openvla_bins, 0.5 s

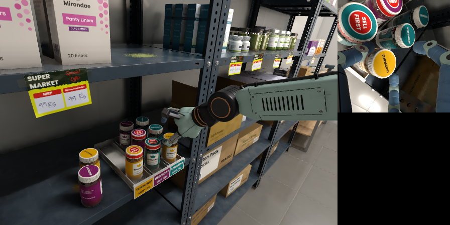R 3 66 646, -55 35 76, 44 -65 62, 69, tips 0 -43 147, 37 21 147, -37 22 147. Base. Camera 1295, 8 -91 -40

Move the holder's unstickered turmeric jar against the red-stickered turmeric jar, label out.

128 129 128 128 128 128 61 128 140 127 118 123 128 138 121 128 128 128 128
